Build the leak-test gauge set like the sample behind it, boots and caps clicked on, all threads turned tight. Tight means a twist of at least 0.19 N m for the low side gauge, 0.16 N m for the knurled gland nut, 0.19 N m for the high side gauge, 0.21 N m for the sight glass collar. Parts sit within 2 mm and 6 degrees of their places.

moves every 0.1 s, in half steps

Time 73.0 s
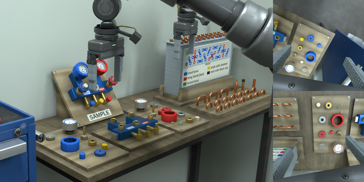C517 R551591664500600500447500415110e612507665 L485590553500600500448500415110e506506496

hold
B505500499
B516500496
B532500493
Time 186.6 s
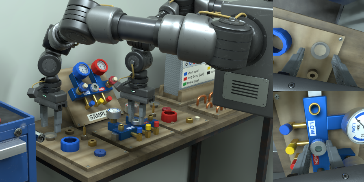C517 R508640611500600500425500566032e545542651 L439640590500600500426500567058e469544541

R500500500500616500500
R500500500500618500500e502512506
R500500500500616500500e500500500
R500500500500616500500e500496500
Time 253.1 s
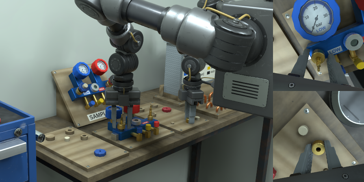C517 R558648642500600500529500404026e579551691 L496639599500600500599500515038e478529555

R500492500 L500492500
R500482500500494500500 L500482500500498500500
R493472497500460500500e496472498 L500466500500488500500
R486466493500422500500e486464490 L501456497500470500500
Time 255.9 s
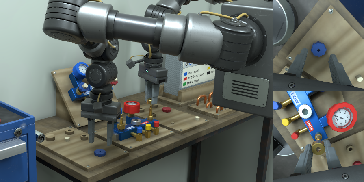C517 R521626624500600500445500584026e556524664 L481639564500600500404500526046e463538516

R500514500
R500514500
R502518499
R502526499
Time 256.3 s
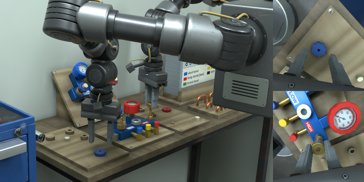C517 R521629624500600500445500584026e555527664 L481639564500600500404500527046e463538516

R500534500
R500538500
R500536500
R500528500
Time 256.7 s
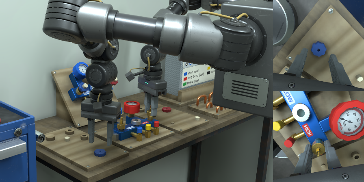C517 R521637624500600500445500584026e553532664 L481639564500600500404500527046e463538516

R500518500
R500508500
hold
R500502500
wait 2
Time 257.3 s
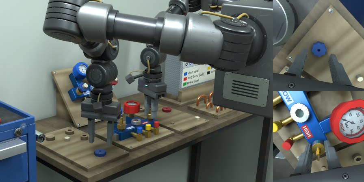C517 R521638624500600500445500584026e553534664 L481639564500600500404500527046e463538516

R500502500500542500500
R500502500500586500500e502514506
R500502500500610500500
R500502500500612500500
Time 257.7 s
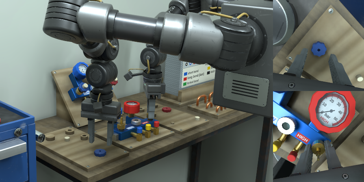C517 R521638624500600500500500600026e553537665 L481639564500600500404500527046e463538516

R500502500500612500500
R500502500500610500500
R500502500500610500500e503518508
R500502500500612500500
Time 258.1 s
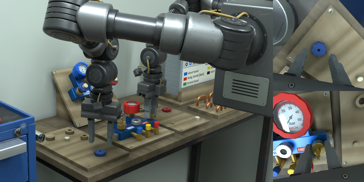C517 R521638624500600500571500571026e554541667 L481639564500600500404500527046e463538516

R500502500500612500500
R500502500500610500500e501508502
R500502500500610500500e499496498
R500502500500612500500
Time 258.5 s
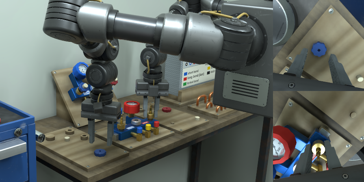C517 R521638624500600500600500499026e554543668 L481639564500600500404500527046e463538516

R500502500500612500500e500504500 L500500500
R501502502500610500500e500500500
R501502502500610500500
R501502502500610500500e501504502
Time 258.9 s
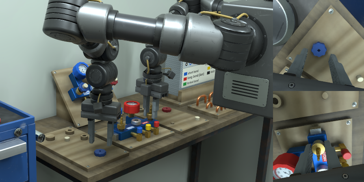C517 R521638624500600500570500429026e555544668 L481640564500600500404500527046e463538516

R501502502500610500500e499494498
R501502502500610500500
R502502499500610500500
R502502499500604500500e502516506
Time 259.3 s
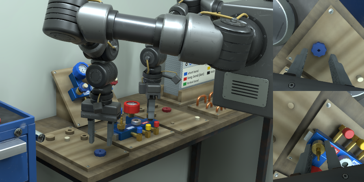C517 R521638624500600500499500400026e555545668 L481640564500600500404500527046e463538516

R502502499500568500500
hold
R502502499500504500500
hold
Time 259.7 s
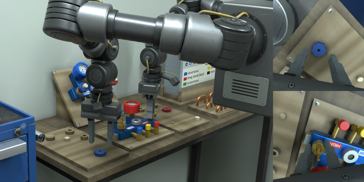C517 R521638624500600500479500402026e555546668 L481640564500600500404500527046e463538516

R502502499500500500510
R502502499500498500507
hold
hold
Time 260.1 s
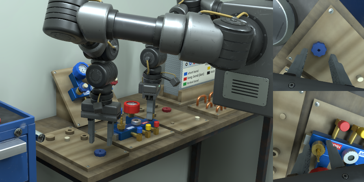C517 R521639624500600500479500402033e555547668 L481640564500600500404500527046e463538516

R500500500500492500500
R500498500500454500500
R500498500500412500500
R500498500500390500500e498478497
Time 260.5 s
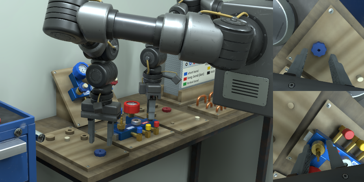C517 R521639624500600500520500402033e555545668 L481640564500600500404500527046e463538516

R501500502500386500500
R500500500500384500500e495474489
R500500500500384500500
R500500500500384500500
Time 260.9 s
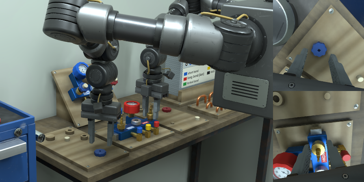C517 R521639624500600500585500448033e554540666 L481640564500600500404500527046e463539515

R500498500500384500500
R500498500500382500500e494472487
R500498500500384500500
R502500499500384500500
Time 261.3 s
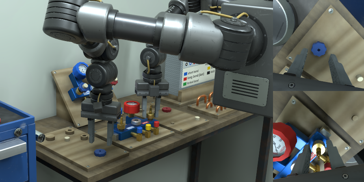C517 R521639624500600500596500528033e553535664 L481639564500600500404500527046e463538516

R502500499500384500500e496474486
R501500502500384500500
R500500500500384500500
R500500500500384500500
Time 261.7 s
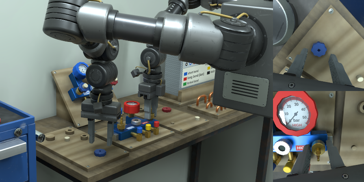C517 R521639624500600500544500590033e552531661 L481640564500600500404500527046e463538516

R500498500500384500500e495474482
R500498500500386500500e497482488
R500500500500384500500e498492494
R501500502500384500500e500498500
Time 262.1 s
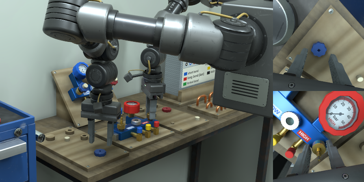C517 R521639624500600500464500593033e551527659 L481640564500600500404500527046e463538516

R501500502500384500500e501500502
R500498500500384500500
R500500500500384500500e502506506
R499498498500384500500
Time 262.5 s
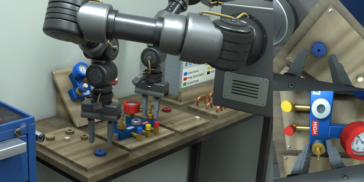C517 R521638624500600500407500536033e551527659 L481639564500600500404500527046e463538516

R502500499499384498500e501502502
R500500500500384500500e501500502
R500500500500390500500
R500500500500430500500
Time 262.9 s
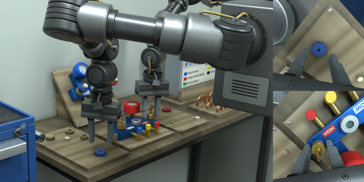C517 R521638624500600500408500461033e551527659 L481639564500600500404500527046e463538516

R500500500500472500500
hold
R501500502500500500483
hold
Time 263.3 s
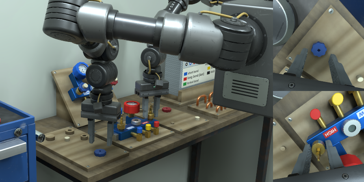C517 R521638624500600500410500456026e551526658 L481640564500600500404500527046e463538516

hold
hold
R502500499500508500500
R502500499500546500500
